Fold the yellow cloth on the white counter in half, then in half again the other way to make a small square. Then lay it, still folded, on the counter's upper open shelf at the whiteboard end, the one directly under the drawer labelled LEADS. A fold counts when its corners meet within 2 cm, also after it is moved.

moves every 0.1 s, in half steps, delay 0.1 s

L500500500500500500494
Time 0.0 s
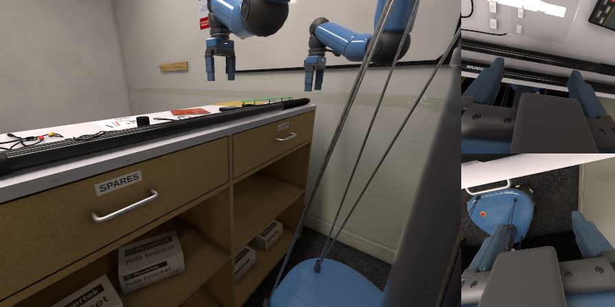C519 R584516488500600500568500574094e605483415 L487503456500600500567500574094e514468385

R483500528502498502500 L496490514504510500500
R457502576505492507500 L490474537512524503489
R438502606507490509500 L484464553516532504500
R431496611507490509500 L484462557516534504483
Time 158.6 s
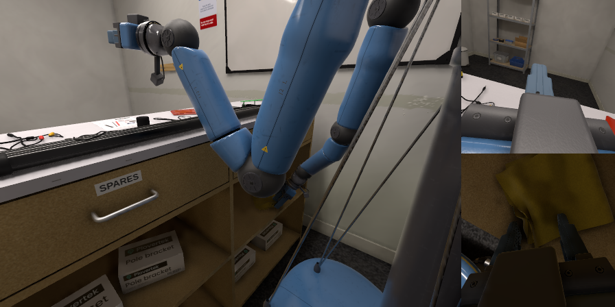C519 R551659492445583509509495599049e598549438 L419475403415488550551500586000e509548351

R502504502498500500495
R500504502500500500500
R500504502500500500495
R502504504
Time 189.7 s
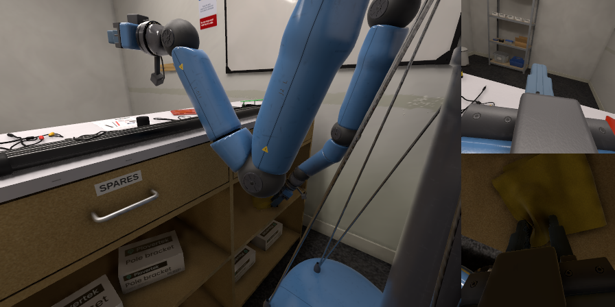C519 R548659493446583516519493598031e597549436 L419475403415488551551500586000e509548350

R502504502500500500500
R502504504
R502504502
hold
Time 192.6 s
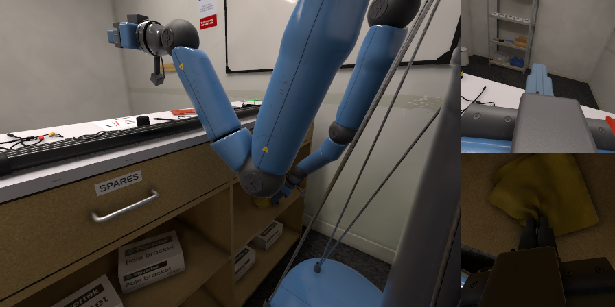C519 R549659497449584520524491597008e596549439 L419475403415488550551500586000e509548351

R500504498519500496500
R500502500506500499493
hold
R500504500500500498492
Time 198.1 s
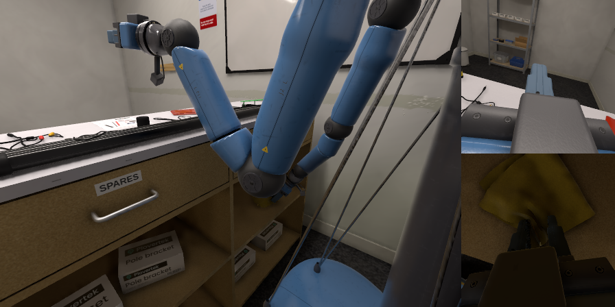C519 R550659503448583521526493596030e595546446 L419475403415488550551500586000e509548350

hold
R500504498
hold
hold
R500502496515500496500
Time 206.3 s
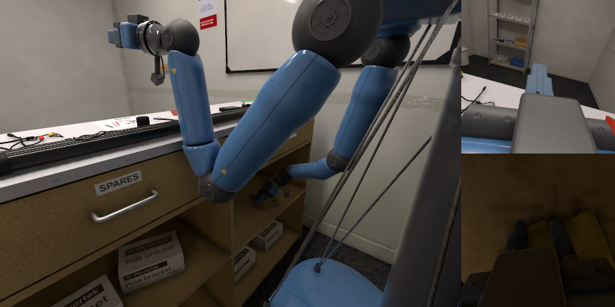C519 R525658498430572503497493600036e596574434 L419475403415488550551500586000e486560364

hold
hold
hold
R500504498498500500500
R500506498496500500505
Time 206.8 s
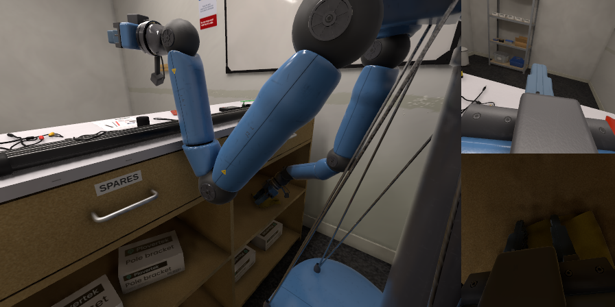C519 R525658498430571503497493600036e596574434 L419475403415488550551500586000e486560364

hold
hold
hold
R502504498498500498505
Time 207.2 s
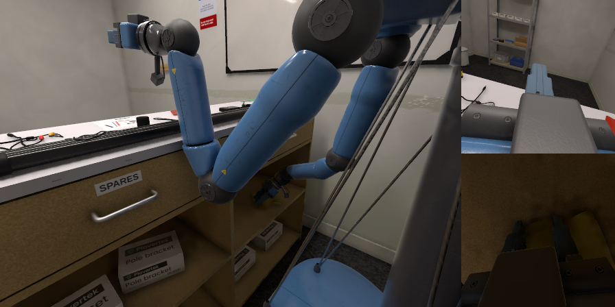C519 R525658498430571502497494600041e595574435 L419475403415488550551500586000e486560364

R502504500
R500506502498500500506
R500504504
R502504504500500498505
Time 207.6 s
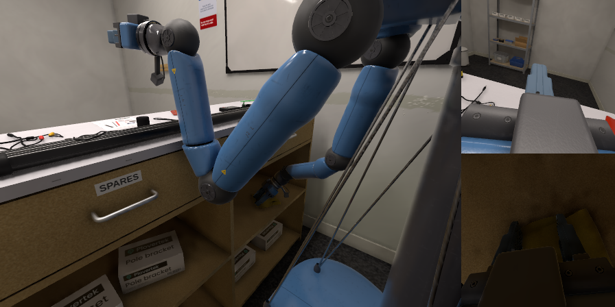C519 R525658498430571501497496600052e595574436 L419475403415488550551500586000e486560364

R501504506500500498500
R502506504500500500503
R499504506500500500500
R501504506
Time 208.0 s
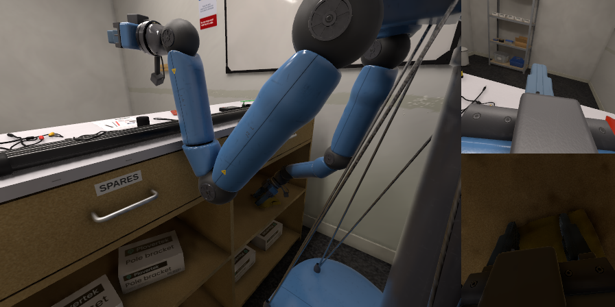C519 R525658499430571501497496600060e595573438 L419475403415488550551500586000e486560364

R501506506
R502504504
hold
R500504502
hold
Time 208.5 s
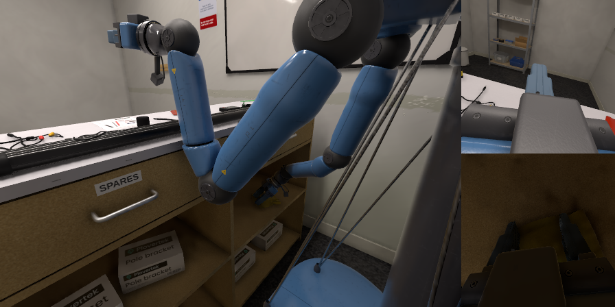C519 R525658500430571500497497600060e594573439 L419475403415488550551500586000e486560364

hold
R500506502498500498500
R500506502496500500505
hold
R502506500500500498500
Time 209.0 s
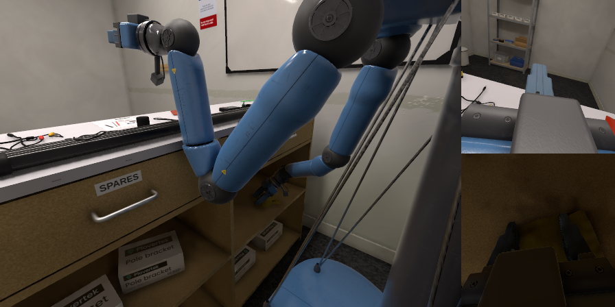C519 R525659501430571499497499600060e594573441 L419475403415488550551500586000e486560364

hold
hold
hold
R500506498500500500506
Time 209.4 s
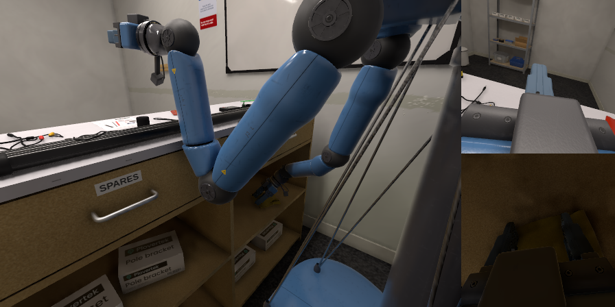C519 R525659501430571499497499600065e593573441 L419475403415488550551500586000e486560364

R500506500
R500506500500500498505
R502506502
R502506502500500498505
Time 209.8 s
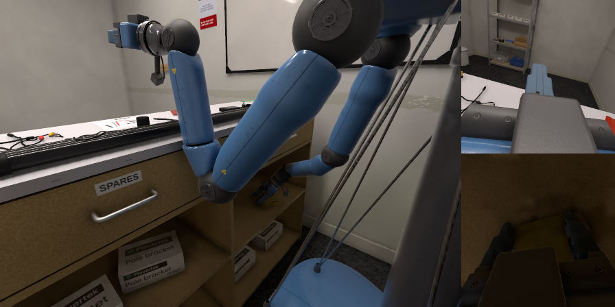C519 R525659502430571499497499600075e593572442 L419475403415488550551500586000e486560364

R500506504
R500506504
R499506506
hold
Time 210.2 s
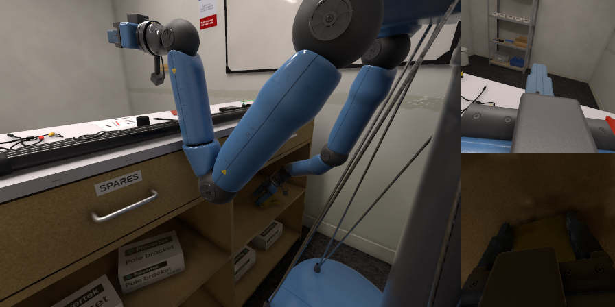C519 R525659502430572498497499600079e593572443 L419475403415488550551500586000e486560364

R502506502
hold
hold
R500498500
R500490500502500500490
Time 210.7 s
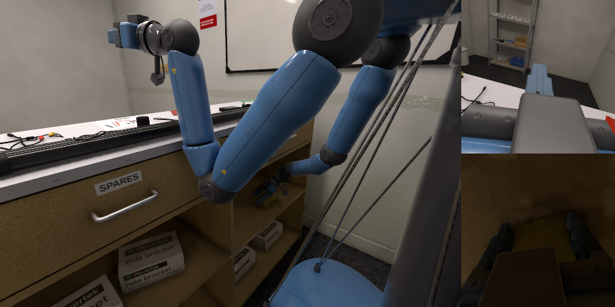C519 R525659503430572498497499600079e593572443 L419475403415488550551500586000e486560364

R498484496502502502490
R497482490502504502490
R494490485502506502500
R493496487502508502500
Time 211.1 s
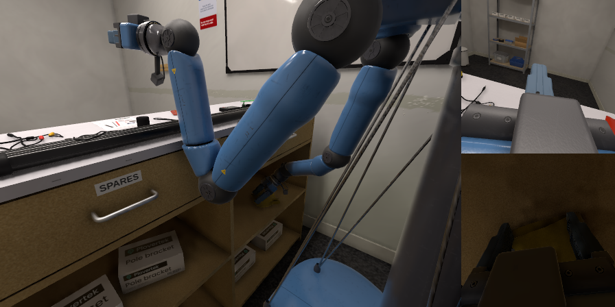C519 R525656502430571500499499600080e594573439 L419475404415488551551500586000e486560364

R495506489500508500500
R497512494500506498500
R498512496500502498483
R500510498500500498500
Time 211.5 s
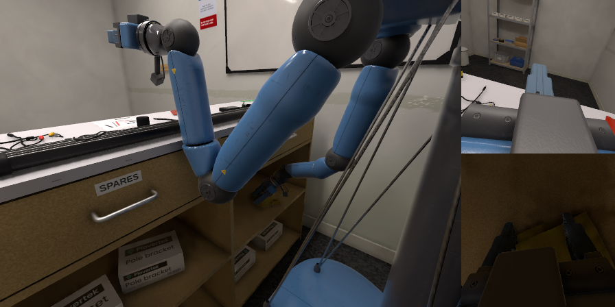C519 R524657500430571504504498600070e595574435 L419475403415488550551500586000e486560364

R500508500
R500506500498500500500
R500504500
R502504500
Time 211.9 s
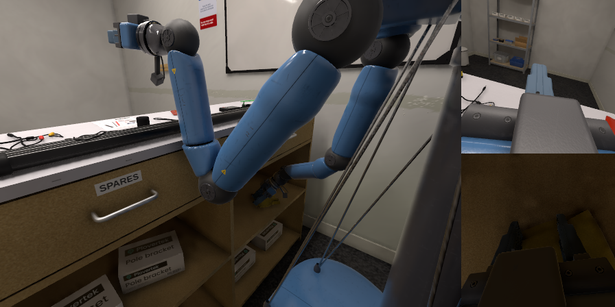C519 R524659499430572504504498600052e594574436 L419475403415488550551500586000e486560364

hold
R500504500
hold
hold
R500504500504500498500
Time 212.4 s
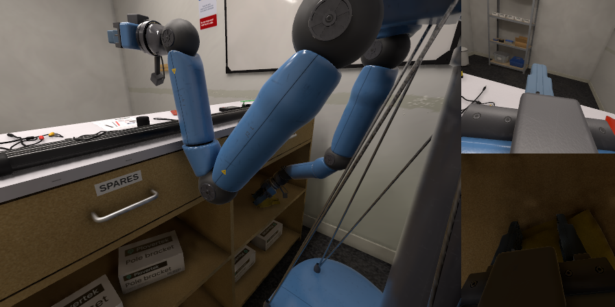C519 R524659499430571504504499600053e594574437 L419475403415488550551500586000e486560364

R500506498506500499505
hold
hold
hold
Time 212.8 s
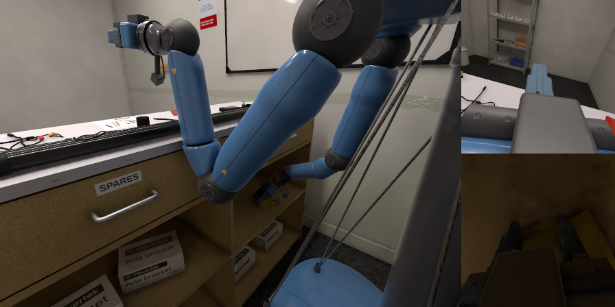C519 R524659499430571506504496600052e595574436 L419475403415488550551500586000e487560364

hold
R502506498
R502506498502500498505
R500506500
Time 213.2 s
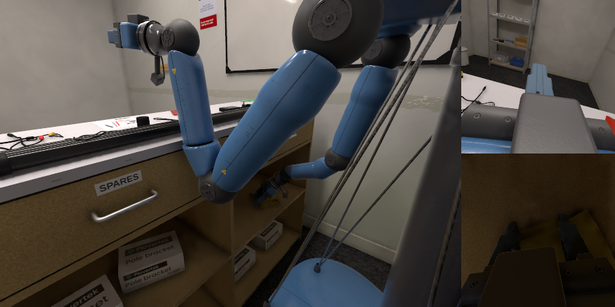C519 R524659500430571506504496600062e595574436 L419475403415488550551500586000e487560364

R500506502500500500505
R502506504
R502506504500500498504
R501506506
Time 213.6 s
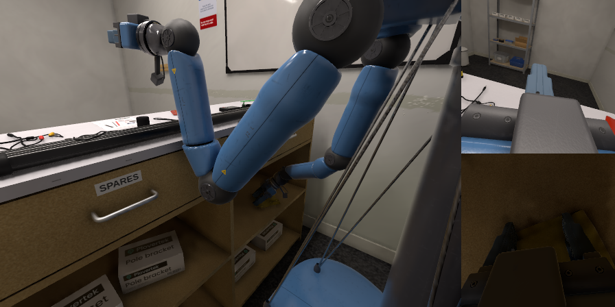C519 R524659501430571505504497600070e594574437 L419475403415488550551500586000e486560364

R502506504500500498504
R501506506
hold
R500506504
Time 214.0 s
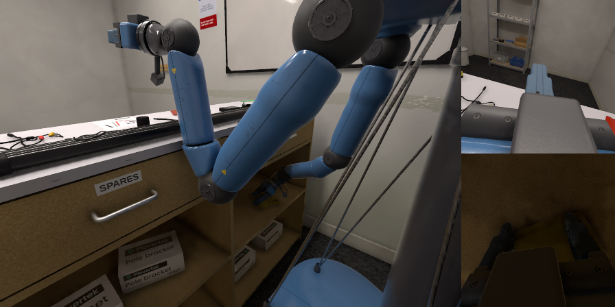C519 R524659502430571505505498600075e594573438 L419475403415488550551500586000e486560364

R500506504
R502506504
hold
hold
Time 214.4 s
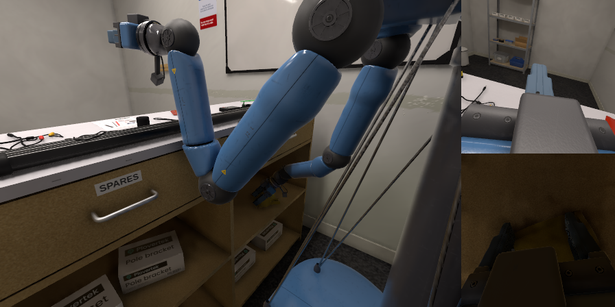C519 R524659502430571505505498600075e594573439 L419475403415488550551500586000e486560364

hold
R500504500510498499500
R500500498516498498490
R500498496520500498490
R501498492520500498490
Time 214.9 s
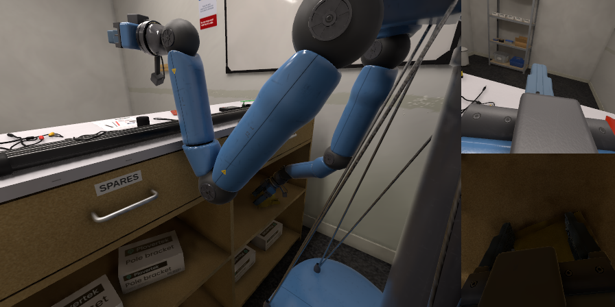C519 R524658502430571508504493600075e594574437 L419475403415488550551500586000e486560364

R501500490516500498500
R499502490510500499479
R499504490
R499506490
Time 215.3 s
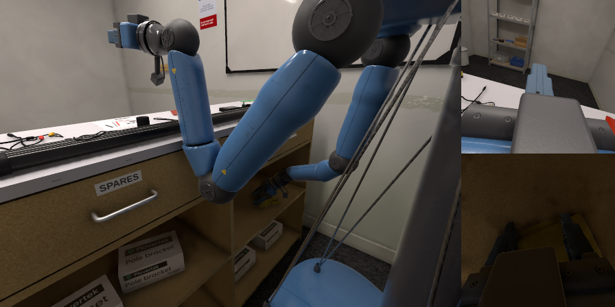C519 R524657501431570516504482598062e597575431 L419475403415488550551500586000e486560364

R501506492494500499500
R501510494482500500500
R500512498476500499500
R500512500478500500505
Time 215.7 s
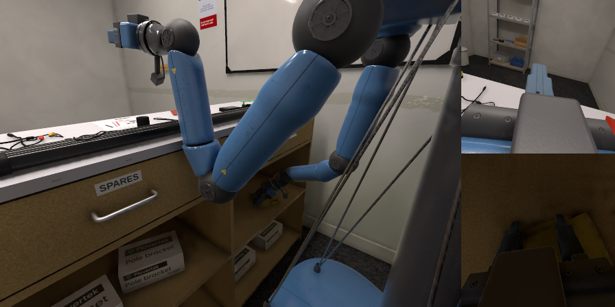C519 R524658499430571512504487599050e596575432 L419475403415488550551500586000e486560364

R500510498486500500500
R500508498494500499510
hold
R502508500500500498506
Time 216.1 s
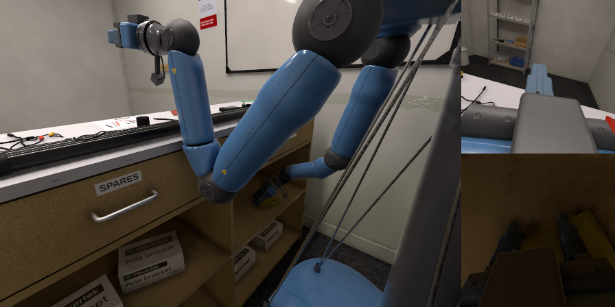C519 R524659500430571504504498600059e594574437 L419475403415488550551500586000e486560364

R502506502
R502506502498500498505
R502506504
R502506504500498500505
